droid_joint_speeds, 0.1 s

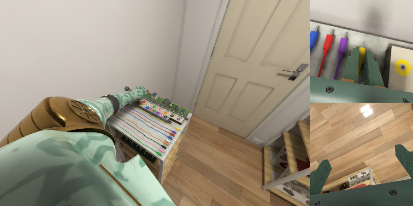R joints 18 140 -10 122 162 -87 39, 294 -398 420, 0 0 -100, 0 100 0, 110. L joints 33 50 -30 43 41 -86 -56, 369 722 16, -19 65 -74, 96 27 -2, 10. Torso joints 415. Base. Head 50 42. Camera 95 64 619, 48 57 -67, 77 -64 0

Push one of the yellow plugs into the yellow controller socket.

[0.02, 0.00, -0.01, 0.00, 0.00, 0.00, 0.00, 0.00, -0.16, 0.24, 0.34, 0.59, 0.46, -0.65, 0.19, 1.00, 0.000, 0.000, 0.000, 0.00, 0.00, 0.00]
